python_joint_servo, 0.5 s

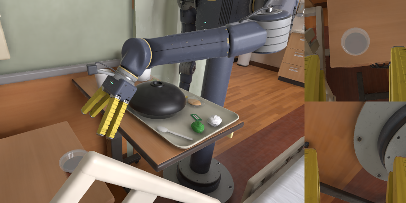R joints -17 5 -11 36 0 -13 0, 42 -257 269, 12 0 -99, -32 95 -4, 110. L joints 79 21 -95 67 69 -60 -111, 856 123 934, 62 -8 -78, -14 -99 0, 104. Camera 1066 580 1257, -61 -65 -45, -74 67 4
right.servo_j([-0.300, 0.080, -0.200, 0.620, 0.000, -0.220, 0.000])
right.gripper.move(0.110)
left.servo_j([1.386, 0.369, -1.653, 1.174, 1.211, -1.039, -1.941])
left.gripper.move(0.104)

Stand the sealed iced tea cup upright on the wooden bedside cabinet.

finish()
